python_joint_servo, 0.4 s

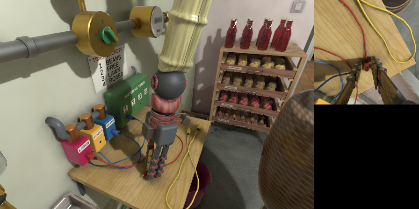R joints -27 30 28 108 63 8 -97, 478 266 25, 10 20 -98, -88 48 1, 27. Torso joints 279. Camera 263 543 464, 48 -71 -52, -84 -55 -3
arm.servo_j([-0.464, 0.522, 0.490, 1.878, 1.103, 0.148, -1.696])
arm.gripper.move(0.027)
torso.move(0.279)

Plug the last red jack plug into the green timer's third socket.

arm.servo_j([-0.465, 0.514, 0.514, 1.863, 1.119, 0.144, -1.712])
arm.gripper.move(0.000)
